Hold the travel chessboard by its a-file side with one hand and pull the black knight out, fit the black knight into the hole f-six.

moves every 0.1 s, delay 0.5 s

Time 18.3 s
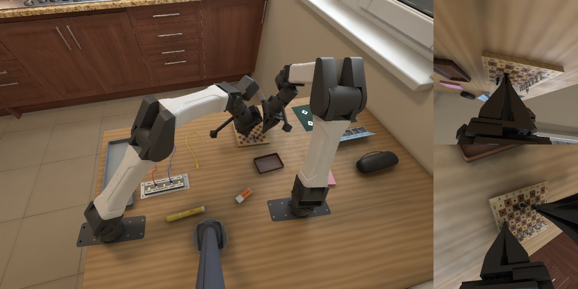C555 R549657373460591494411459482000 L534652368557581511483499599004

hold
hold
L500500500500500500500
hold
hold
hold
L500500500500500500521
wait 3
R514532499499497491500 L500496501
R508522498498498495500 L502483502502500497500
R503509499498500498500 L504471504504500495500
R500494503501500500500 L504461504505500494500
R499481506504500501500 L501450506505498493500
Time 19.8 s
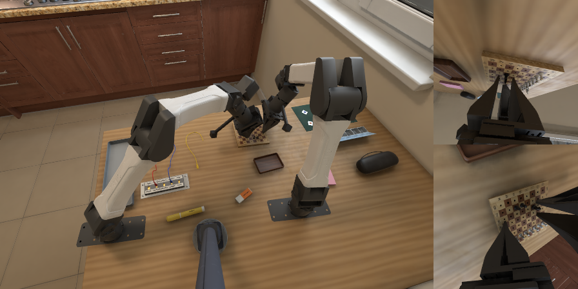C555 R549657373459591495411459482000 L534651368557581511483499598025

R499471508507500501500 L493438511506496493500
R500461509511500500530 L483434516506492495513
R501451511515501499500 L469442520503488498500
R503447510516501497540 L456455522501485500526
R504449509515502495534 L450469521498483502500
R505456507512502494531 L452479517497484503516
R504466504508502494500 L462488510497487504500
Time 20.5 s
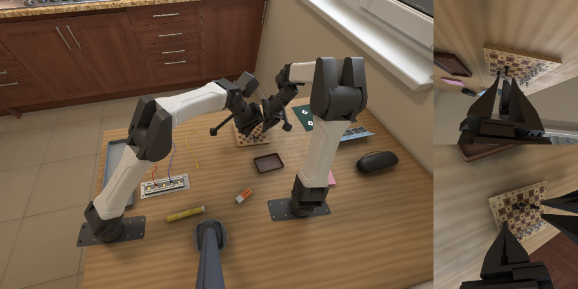C555 R549653374459591496411459481004 L533643369559579514482497598033

R503476502 L474492503497491503500
R502484500 L484494499
L489493497
hold
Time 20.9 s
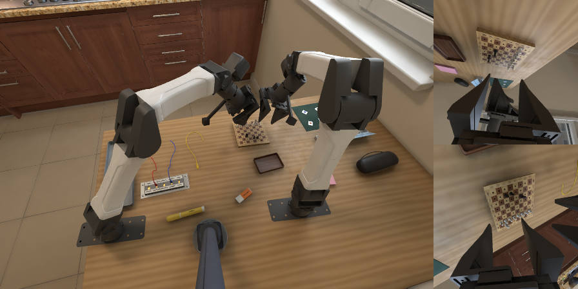C555 R549640377460591511410464476075 L522633377558578522469496595075

hold
hold
hold
hold
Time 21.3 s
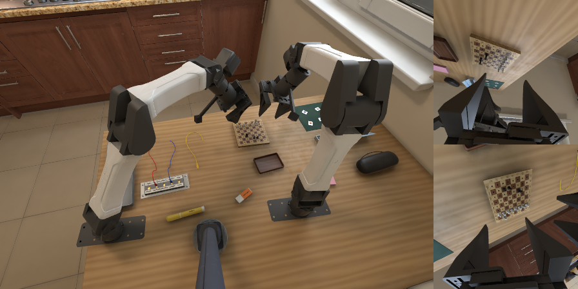C555 R550636377463592513409467476075 L517634378555580524464497593075

hold
hold
hold
hold
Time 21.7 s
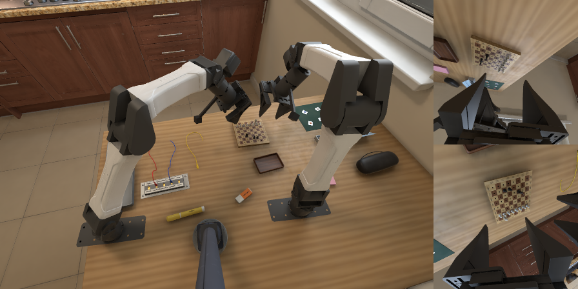C555 R550636377463592513409467476075 L517634378554581523464498593075

hold
hold
hold
hold
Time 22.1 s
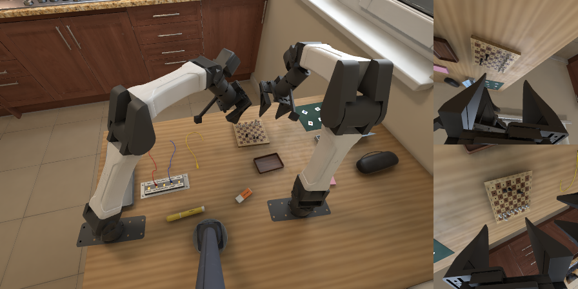C555 R550636377463592513409467476075 L517634378554581523464498593075

hold
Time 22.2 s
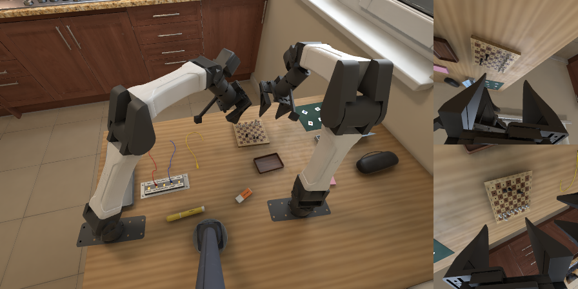C555 R550636377463592513409467476075 L517634378554581523464498593075

hold
hold
hold
hold
hold
hold
hold
hold
hold
hold
hold
hold
hold
hold
hold
hold
hold
hold
hold
hold
hold
hold
hold
hold
hold
hold
hold
hold
hold
hold
hold
hold
hold
hold
hold
hold
hold
hold
hold
hold
hold
hold
hold
hold
hold
hold
hold
hold
hold
hold
hold
hold
hold
hold
hold
hold
hold
hold
hold
hold
hold
hold
hold
hold
hold
hold
hold
hold
R501492501502501499500
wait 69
done
